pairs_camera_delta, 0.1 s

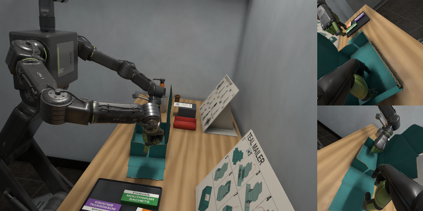R -43 179 1035, -9 94 33, 17 -31 93, 29, tips 16 17 107, 16 77 108, 6 44 74, -10 40 66, -21 39 60. L -50 147 1308, -9 87 48, 2 -48 88, 29, tips 14 -17 124, 15 -79 126, 6 -43 74, -10 -41 66, -22 -40 59. Base. Camera 1394, 8 -94 -32

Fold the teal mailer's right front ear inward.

R: position x=+0 y=+1 z=+0 rotation rx=+0.1 ry=-0.2 rz=+0.1 grip=+1 thumb thumb_x=+0 thumb_y=+0 thumb_z=+0 index index_x=+0 index_y=+0 index_z=+0 middle middle_x=+0 middle_y=+0 middle_z=+0 ring ring_x=+0 ring_y=-1 ring_z=+0 little little_x=+1 little_y=+0 little_z=+0 | L: position x=+0 y=-6 z=+18 rotation rx=+0.1 ry=+0.0 rz=+0.2 grip=+1 thumb thumb_x=+0 thumb_y=+1 thumb_z=+0 index index_x=+0 index_y=+1 index_z=+0 middle middle_x=+0 middle_y=+0 middle_z=+0 ring ring_x=+0 ring_y=+0 ring_z=+0 little little_x=+0 little_y=+0 little_z=-1 | base forward=+0 left=+0 turn_left=+0.0
